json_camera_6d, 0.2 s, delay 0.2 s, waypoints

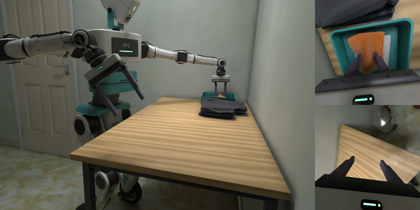R -102 -2 729, 54 83 14, -84 52 18, 100. L 482 -60 1605, 4 98 20, -95 -2 30, 52. Base. Camera 1120, 2 -98 -22
{"right": {"position": [-0.102, -0.002, 0.729], "rotation": [-0.077, 0.219, -0.973, -0.836, 0.517, 0.183], "gripper": 0.100}, "left": {"position": [0.482, -0.060, 1.605], "rotation": [-0.300, 0.202, -0.932, -0.953, -0.021, 0.302], "gripper": 0.052}, "base": [0.000, 0.000, 0.000]}

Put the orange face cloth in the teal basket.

{"right": {"position": [-0.102, -0.002, 0.729], "rotation": [-0.077, 0.220, -0.973, -0.836, 0.517, 0.183], "gripper": 0.100}, "left": {"position": [0.480, -0.058, 1.605], "rotation": [-0.301, 0.207, -0.931, -0.952, -0.008, 0.306], "gripper": 0.064}, "base": [0.000, 0.000, 0.000]}
